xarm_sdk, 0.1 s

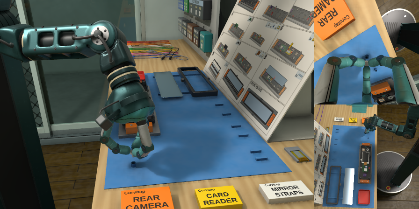R 342 5 34, 1 0 -100, -87 50 0, 9, tips 0 -14 136, 11 7 137, -11 6 136. Base. Camera 594 -423 370, -37 83 -41, 92 40 -2
arm.set_servo_cartesian([342.3, 4.7, 33.8, -179.7, 0.1, -119.9])
arm.set_gripper_position(54)
arm.move_thumb(0.0, -13.5, 136.5)
arm.move_index(11.5, 6.6, 136.6)
arm.move_middle(-10.7, 6.2, 135.9)
base.move(0.0, 0.0, 0.0)

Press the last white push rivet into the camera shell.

arm.set_servo_cartesian([335.3, 31.6, 53.8, -180.2, 0.2, -118.4])
arm.set_gripper_position(0)
arm.move_thumb(0.0, -10.2, 134.3)
arm.move_index(5.5, 3.7, 132.6)
arm.move_middle(-7.2, 4.5, 132.9)
base.move(-0.1, 0.0, 0.0)
